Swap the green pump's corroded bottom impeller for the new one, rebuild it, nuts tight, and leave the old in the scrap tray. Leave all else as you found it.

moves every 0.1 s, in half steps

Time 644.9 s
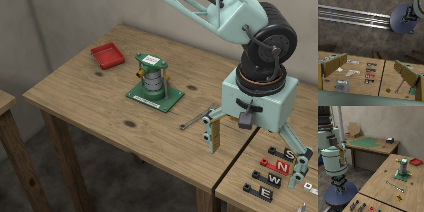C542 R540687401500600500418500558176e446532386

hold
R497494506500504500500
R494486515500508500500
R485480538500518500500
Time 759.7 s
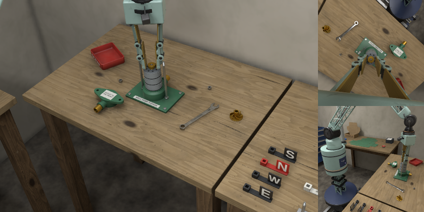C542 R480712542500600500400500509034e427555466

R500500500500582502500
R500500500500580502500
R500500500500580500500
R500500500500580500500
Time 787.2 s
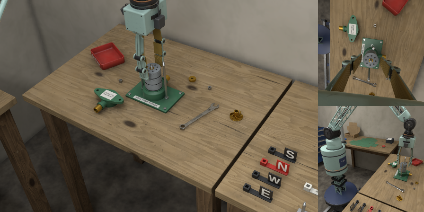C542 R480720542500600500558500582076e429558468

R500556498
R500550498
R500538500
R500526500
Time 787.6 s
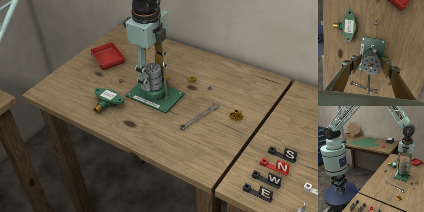C542 R479730542499600500558501582076e432564472

R500512500
hold
hold
R500498500500500500470
hold
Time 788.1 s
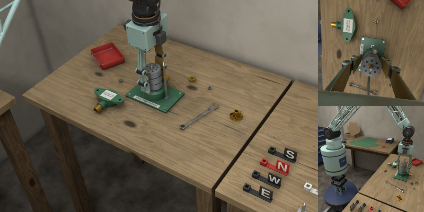C542 R479732542500600500558500582076e432564473

hold
hold
hold
hold
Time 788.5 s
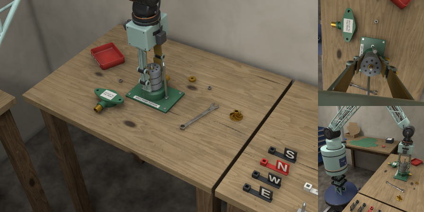C542 R479732542499600500558500582058e432564473

hold
hold
R500488500
R500474500
R500456500
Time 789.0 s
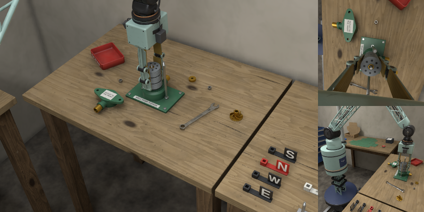C542 R479730542500600500558500582058e431563472

R502446500
R500438500
R500438500
R500440500
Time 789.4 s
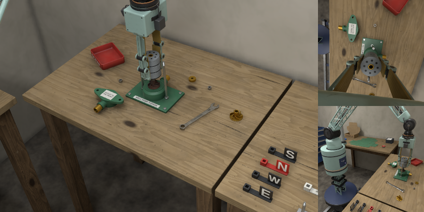C542 R480717542500600500558500582058e428557467

R500442500
R499446496
R496452488
R489472465
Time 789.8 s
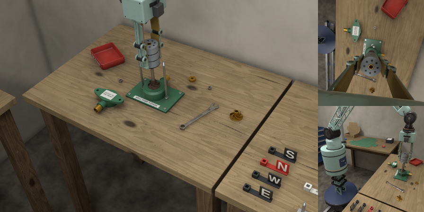C542 R479707541500600500558500582058e425551463

R481488438
R476512416
R473530409
R473550411
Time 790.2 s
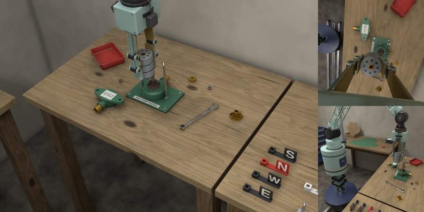C542 R474708525500600502558498582058e422544454

R476560416
R480574428
R481582438
R485588454
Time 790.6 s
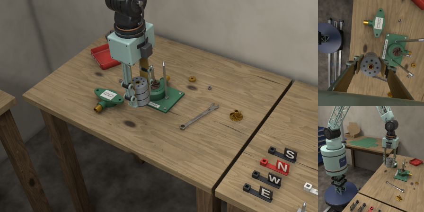C542 R469724509500600501558499582058e426545453

R492588469
R496574482
R497556492
R497534496
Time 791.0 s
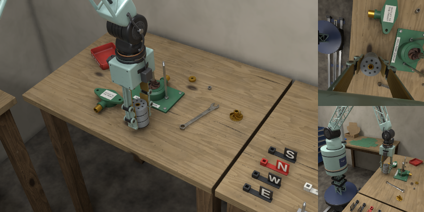C542 R468739504499600500558501582058e432553459

R500522500
R500510500
R500504500500500500517
hold
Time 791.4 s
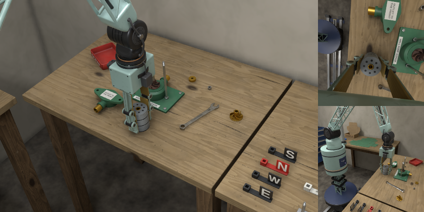C542 R468744504499600500558500582060e434555461

hold
hold
hold
hold
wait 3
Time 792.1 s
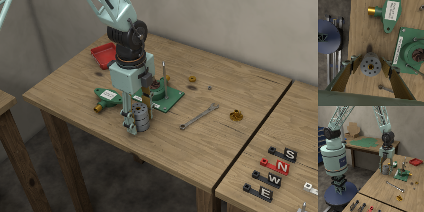C542 R468744504499600500558500582075e434555461

R500488500
R500474500
R500456500
R500448500
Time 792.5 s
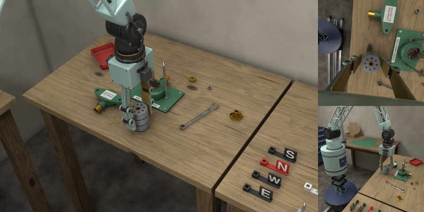C542 R468739504500600500558500582075e431552458

R500440500
R500440500
R501440504
R503438510500500500487
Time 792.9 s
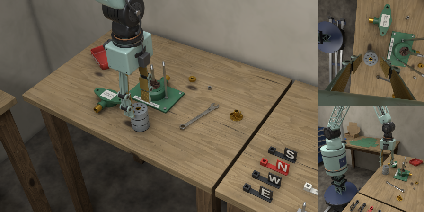C542 R468724505500600500558500582075e426544452

R508432531
R516428554498500500473
R523434576
R526446587500500502476
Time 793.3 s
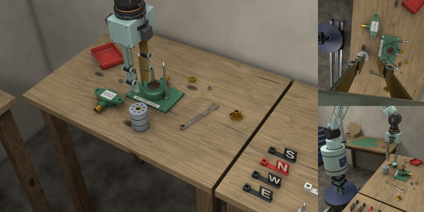C542 R472709517500600500558500582045e421541450

R528460597
R528472601500500500490
R527488593
R523504580
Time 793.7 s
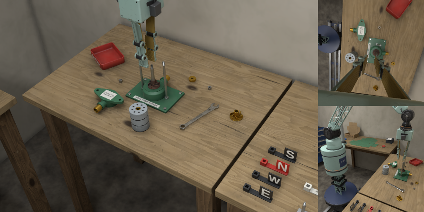C542 R478704537499600498558502582029e423548459

R515524550
R508542525
R503554508
R500558502
